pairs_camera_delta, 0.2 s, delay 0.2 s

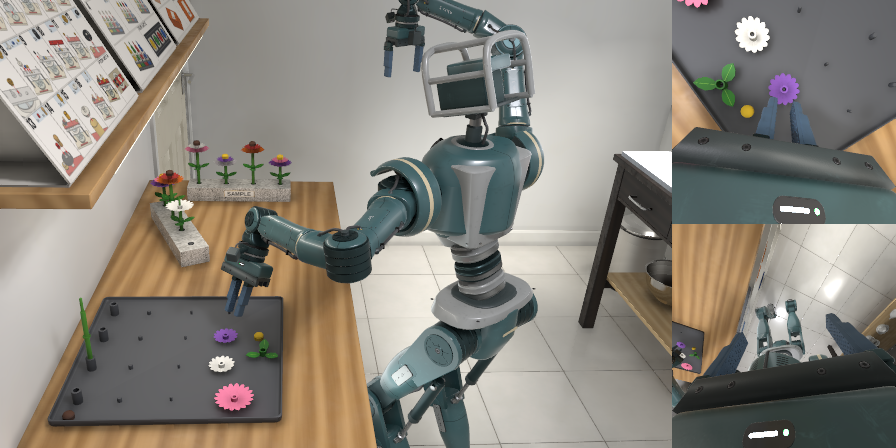R 191 -441 1827, -4 89 45, 75 -27 60, 110. L -230 192 1446, -31 95 9, -78 -31 55, 20. Base. Camera 899, 4 -89 -45

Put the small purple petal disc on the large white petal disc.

R: position x=+0 y=+0 z=+0 | L: position x=-11 y=+21 z=-4 | base forward=+0 left=+0 turn_left=+0.0
